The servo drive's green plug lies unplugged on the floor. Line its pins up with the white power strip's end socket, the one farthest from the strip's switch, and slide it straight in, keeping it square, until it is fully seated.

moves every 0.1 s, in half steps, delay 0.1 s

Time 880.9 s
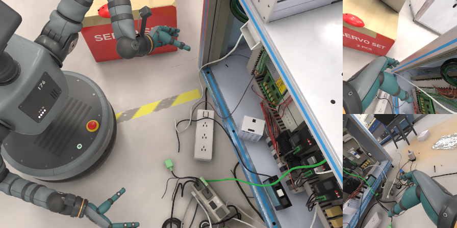C567 R455749272583537542540512409096t515488623i521606624m504606625r487607622l472604602e343742297 L501696399589546508529458414096t515512623i521394624m504394625r487393622l472396602e449638426

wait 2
Li501500500r500511501l500502501
Li502500500m501500500r500542494l502524507
Li502500500m502500500r502563467l506554496
L498498500r503551448l507561468
Ll504538454
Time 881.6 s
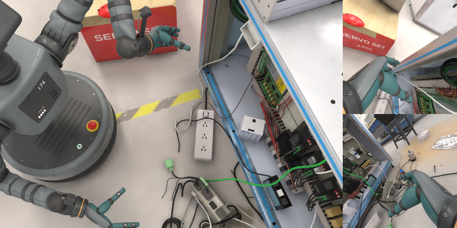C567 R455749272583537542540512409096t515488623i521606624m504606625r487607622l472604602e344742297 L501696399589546508529458414096t515512623i523395624m505394625r488449603l476437606e449638426

Ll502511463
L500500500l501500486
Lr500500495l501500495
hold
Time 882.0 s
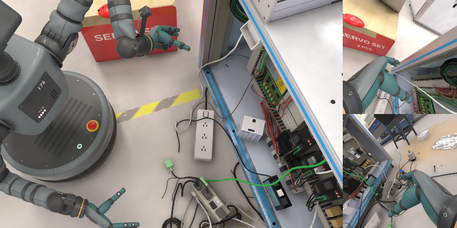C567 R455749272583537542540512409096t515488623i521606624m504606625r487607622l472604602e344742297 L501696399589546508529458414096t515512623i523394624m506394625r490460570l479461562e449638426

L498506502496498501500r500500498
L497514505490494503500r500500499
L495524505483492505500e496508513
L493534505475488508500e495508517
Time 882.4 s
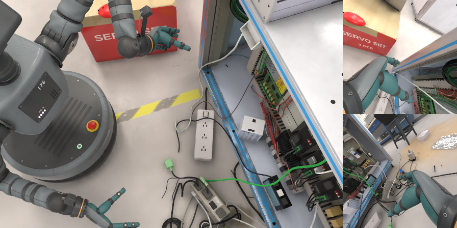C567 R455749272583537542540512409096t515488623i521606624m504606625r487607622l472604602e344742297 L500698399587548508532455417096t515512623i523394624m506394625r490460567l479461560e448639428

L491542505467484509500e493514521
L488552504461480512500e494522527
L484558498455476513500e492528529
L480564491448470514500e491532534
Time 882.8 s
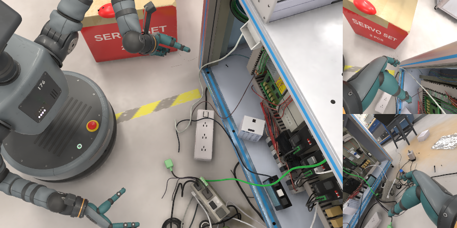C567 R455749272583537542540512409096t515488623i521606624m504606625r487607622l472604602e344742297 L498709400583556506546438437096t515512623i523394624m506394625r490460567l479461560e447644434

L479568481440464517500e491538536
L477566469436460518500e491544536
L477564457430456519500e491550534
L479560444426450521500e491556536
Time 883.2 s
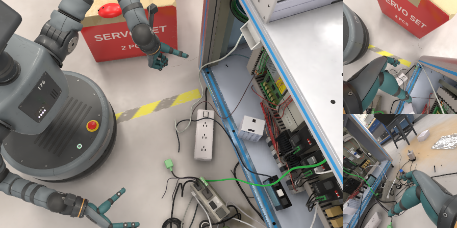C567 R455749272583537542540512409096t515488623i521606624m504606625r487607622l472604602e344742297 L494723396576566501564426478096t515512623i523394624m506394625r490460567l479461560e445650439

L482552434423446524500e491564534
L487544425419442529500e490566530
L495532418418438531500
L505522414418432535500
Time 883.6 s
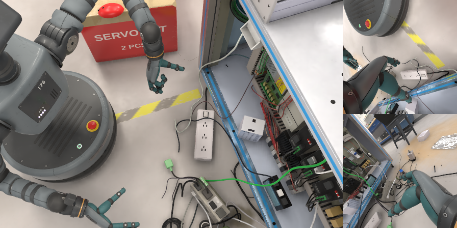C567 R455749272583537542540512409096t515488623i521606624m504606625r487607622l472604602e344742297 L490735381565575488570447547096t515512623i523394624m506394625r490460567l479461560e444663446

L513512415419430539500
L520508418422430542500
L529508425424430546500e505586493
L534512432427430550500e508582485
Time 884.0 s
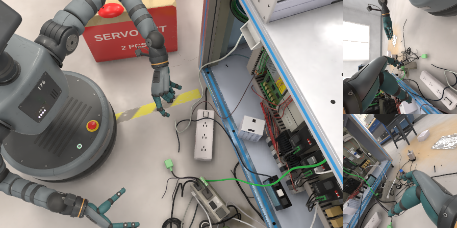C567 R455749272583537542540512409096t515488623i521606624m504606625r487607622l472604602e344742297 L492739362553580471537509593096t515512623i523394624m506394625r490460567l479461560e443681449

L537514436431430553500
L534526444436432556500
L531536449442436557500
L523548452450438558500
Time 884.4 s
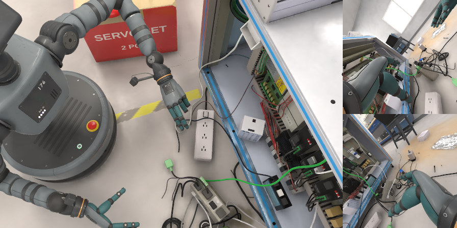C567 R455749272583537541540512409096t515488623i521606624m504606625r487607622l472604602e344742297 L500743348540579453474559576096t515512623i523394624m506394625r490460567l479461560e446698444

L513558453458442555500e516564449
L504566457466446554500e520554444
L494568458471448551500e519548440
L482570460479452546500e519542438
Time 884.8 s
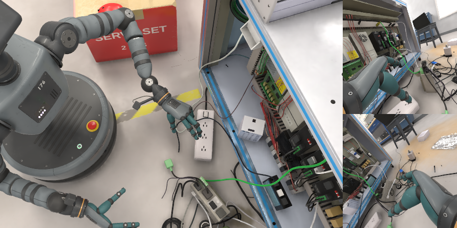C567 R455749272583537541540512409096t515488623i521606624m504606625r487607622l472604602e344742297 L503755337529576442422554532096t515512623i523394624m506394625r490460567l479461560e449712433

L472566464486456541500e519536438
L467562469494462537500e517530439
L464558475499466533500e515522441
L460550480502468526500e515516441
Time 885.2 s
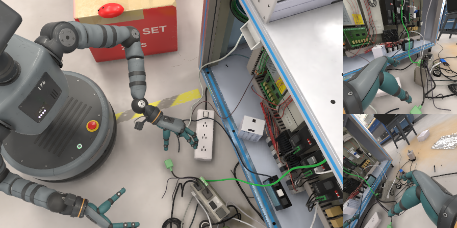C567 R455749272583537542540512409096t515488623i521606624m504606625r487607622l472604602e344742297 L497771329524577441404527497096t515512623i523394624m506394625r490460567l479461560e453721419

L461542484505472519500e514514443
L464534489506476515500e511510450
L469528493508478513500e509506454
L473520496507482509500e508504458
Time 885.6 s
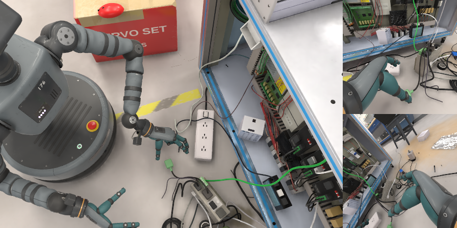C567 R455749272583537542540512409096t515488623i521606624m504606625r487607622l472604602e344742297 L489781325523582448404512476096t515512623i523394624m506394625r490460567l479461560e456724407

L477516497507486505500e507502467
L482512501507488503500e506500471
L484506500507492503500e503500477
L490504500504494501500e502500486
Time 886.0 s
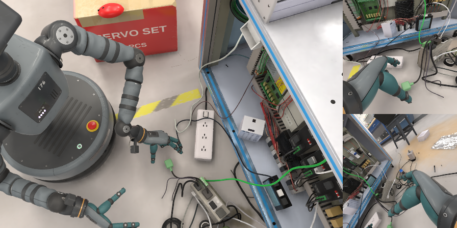C567 R455749272583537542540512409096t515488623i521606624m504606625r487607622l472604602e344741297 L483785325525586456407508464096t515512623i523394624m506394625r490460567l479461560e458724398

L494502501e501500492
L498500500
hold
hold
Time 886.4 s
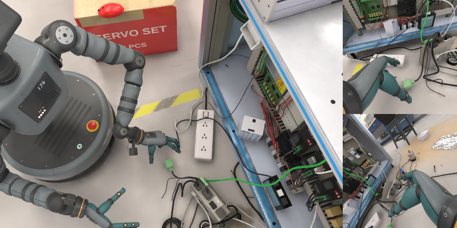C567 R455749272583537542540512409096t515488623i521606624m504606625r487607622l472604602e344741297 L482785325525587458408509462096t515512623i523394624m506394625r490460567l479461560e458724397

hold
L502514498t500495501i500508501m500505500
L503530495t500490501i500514501m500511500
L505546493t500489501i501514501m500512500
L507554493t500487500i501511500m500512500
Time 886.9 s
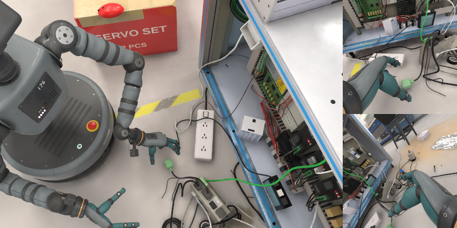C567 R455749272583537542540512409096t515488623i521606624m504606625r487607622l472604602e344741297 L483790324525587458408508462086t515505624i523406626m506402625r490460567l479461560e456727395

L505552493t500488500i500511500m500512500
L501542496t500488500i500511500m500512500e491512479
L502534498t500489500i500504500m500511500
L502526500t500495500i500505500m500505500
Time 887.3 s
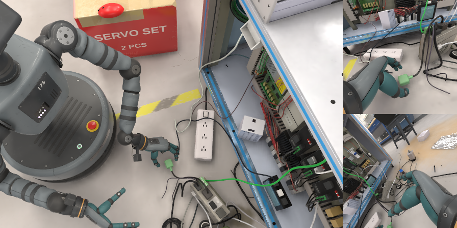C567 R455749272583537542540512409096t515488623i521606624m504606625r487607622l472604602e344742297 L484800323525587458408508462061t515492624i524418626m506415625r490460567l479461560e454729392

L500518500t500497500i500503500m500504500
L500512500t500498500i500502500l500500499
Lt501485498i499507499m500508498r500499498l500500498
Lt500498500i500501500m500501500r500499499l500499500
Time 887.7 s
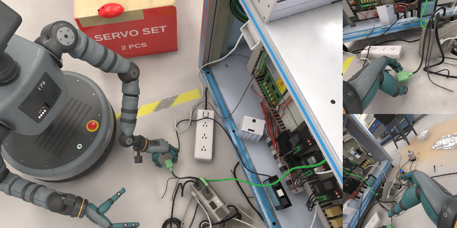C567 R455749272583537542540512409096t515488623i521606624m504606625r487607622l472604602e344742297 L484805323525587458408509462049t515486624i524422626m506421625r490460567l479461560e452731390

Li500499500
Lr500500501l500500501
Lt500498500i500503500m500503500
L500500500t500495500i500505500m500505500
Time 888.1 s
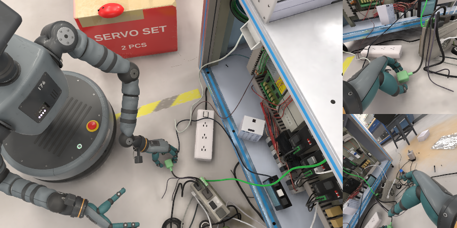C567 R455749272583537542540512409096t515488623i521606624m504606625r487607622l472604602e344742297 L484805323525587458408508462046t515483624i524423625m506423625r490460566l479461560e452731390

Li500505500
Lt500496500i500505500m500505500
Lt500496500i500505500m500505500
Li500505500m500505500
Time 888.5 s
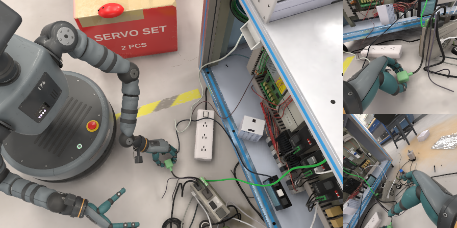C567 R455749272583537542540512409096t515488623i521606624m504606625r487607622l472604602e344742297 L484805323525587458408509462034t515478624i524429625m506429625r490460566l479461560e452731390

Lt500496500i500505500m500505500
Lt499500500i500501500m501500500
Lt501485496i499507498m500506497r500500498l500500498
Lt503470489i498514495m500513494r500500497
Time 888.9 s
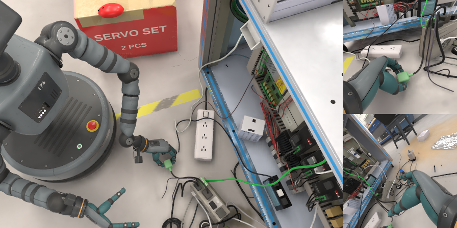C567 R455749272583537542540512409096t515488623i521606624m504606625r487607622l472604602e344742297 L484805323525587458408509462030t515477625i524432626m506432626r490460566l479461560e452731390

Lt504460483i498520493m499518492l501500497
Lt504462484r500500497
Li497521493m499519492r500500497l501499497
hold
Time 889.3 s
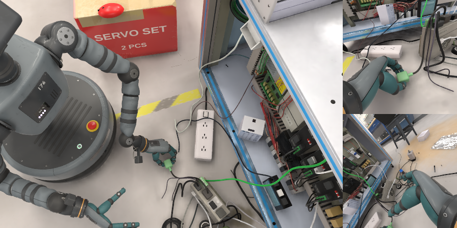C567 R455749272583537542540512409096t515488623i521606624m504606625r487607622l472604602e344742297 L484805323525587458408508462026t515474624i524433625m506433625r490460563l479461557e452731390

Lr500500497l500500498
L500496500t505462483l500500498
L502486502i498520493r500500497l500500498
L505472503
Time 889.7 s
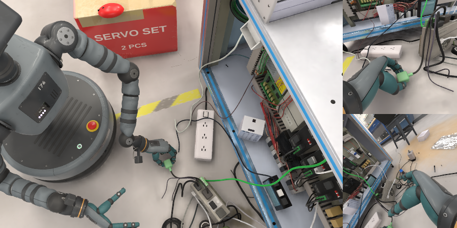C567 R455749272583537542540512409096t515488623i521606624m504606625r487607622l472604602e344742297 L484805323525587458408508462026t515474624i523433625m507433625r491460560l479460554e452731390

L513456504500506502500r499499498l500499498
L526444508500512502500
L549440517500520502500e541450546
L566446522500526502500r500499499l500499499e544440550
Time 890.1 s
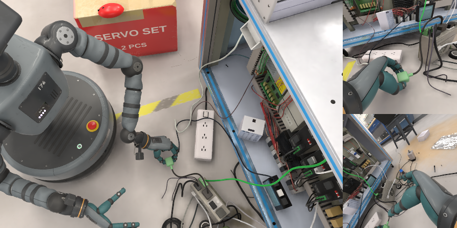C567 R455749272583537542540512409096t515488623i521606624m504606625r487607622l472604602e344742297 L487796324522588457406508467026t515474624i524433625m507433625r490459557l479459552e456727395

L577460527500526502500e536444547
L583476530500526502500e524452541
L586488531500526502500r500498499e518460528
L583496530500526502500e516468514
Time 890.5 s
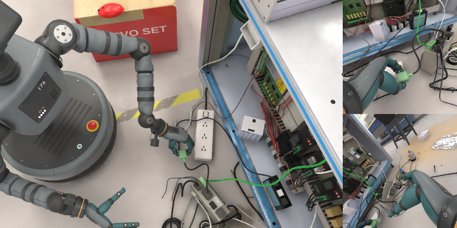C567 R455749272583537542540512409096t515488623i521606624m504606625r487607622l472604602e344742297 L505787330511588454401506488026t515474624i524433625m507433625r490458556l478458551e465712407

L573506525500524502500e512478500
L560512521500520500500e510488488
L542512512498516500500
L528514508498510500500
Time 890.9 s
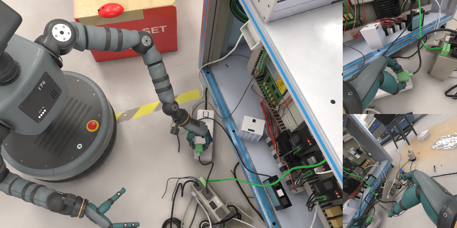C567 R455749272583537542540512409096t515488623i521606624m504606625r487607622l472604602e344742297 L520790336502589454400504505026t515474624i524433625m507433625r490457556l478458551e467709405

L515514506500504500500
L505514503
hold
L500500500
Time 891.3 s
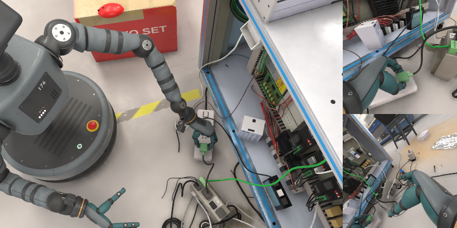C567 R455749272583537542540512409096t515488623i521606624m504606625r487607622l472604602e344742297 L523793337499588453400504509026t515474624i524433625m507433625r490457556l478458551e467710403

L500498498
hold
hold
hold
hold
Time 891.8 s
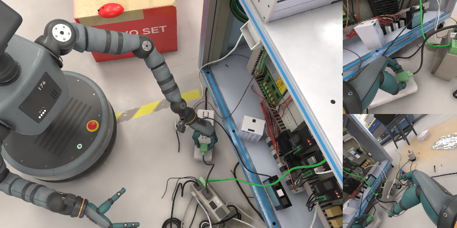C567 R455749272583537542540512409096t515488623i521606624m504606625r487607622l472604602e344742297 L523793337500588453400504508026t515474624i524433625m507433625r490457556l478458551e467711403

L500496498
hold
Lt506462483
hold
hold
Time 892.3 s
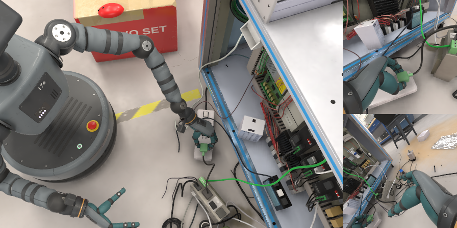C567 R455749272583537542540512409096t515488623i521606624m504606625r487607622l472604602e344742297 L523793337500589453400504508026t515474624i524433625m507433625r490457556l478458551e467711403

hold
L500500502498500500500
L502506502496502503500
L503510504495502505500
L500510502
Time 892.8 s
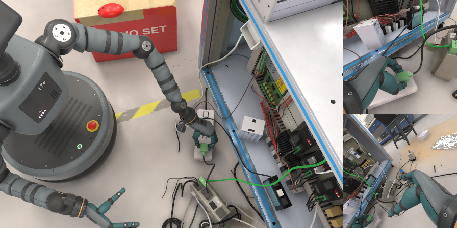C567 R455749272583537542540512409096t515488623i521606624m504606625r487607622l472604602e344742297 L523793337499588452400503509026t516474624i524433625m507433625r490457556l478458551e467711403

L500510502
L500510500498500500500
L500508500
L498510502
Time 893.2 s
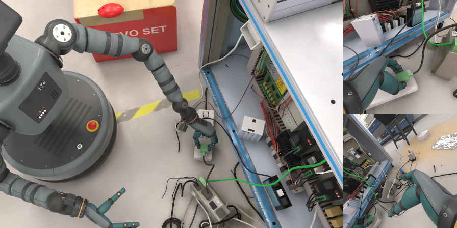C567 R455749272583537542540512409096t515488623i521606624m504606625r487607622l472604602e344742297 L523796337497587450400502509026t516474624i524433625m507433625r490457556l478458551e466713401

L496512503
L496514503
L496516503
L495518505
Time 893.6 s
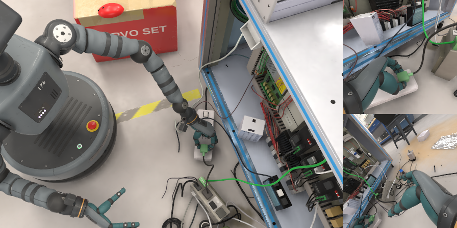C567 R455749272583537542540512409096t515488623i521606624m504606625r487607622l472604602e344742297 L523797337497586450400502509026t516474624i524433625m507433625r490457556l478458551e465715401

L493520505
L493524505
L493526505
L493526505t503462483
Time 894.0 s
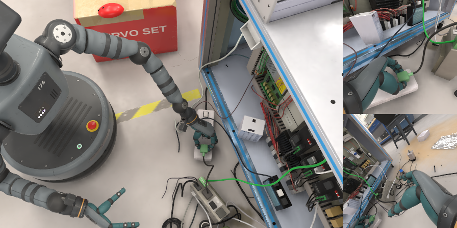C567 R455749272583537542540512409096t515488623i521606624m504606625r487607622l472604602e344742297 L523798337497586449400502510026t517474624i524433625m507433624r490457556l478458551e464716400

hold
hold
L494514503t502472490i498514495m499513495
L496508503t500492498i499504499m500504499
